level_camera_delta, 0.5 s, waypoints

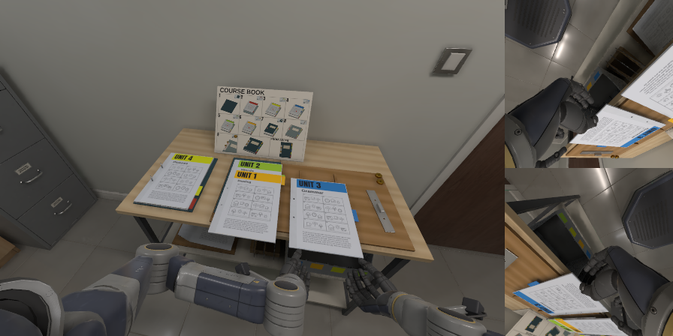R 293 566 230, -18 26 95, 6 97 -25, 26, tips 15 27 124, 21 68 125, 4 67 125, -13 68 122, -27 70 109. L 122 566 257, 47 26 84, 13 -97 23, 26, tips 15 -26 124, 21 -67 126, 4 -67 125, -13 -68 122, -28 -70 110. Base. Camera 594, 0 66 75, 100 0 0

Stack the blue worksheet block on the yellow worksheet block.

R491499552500500500501t500500500i500500500l500500500 L523500547500500499501t500500500i500499500m500500500r500500500l500500500
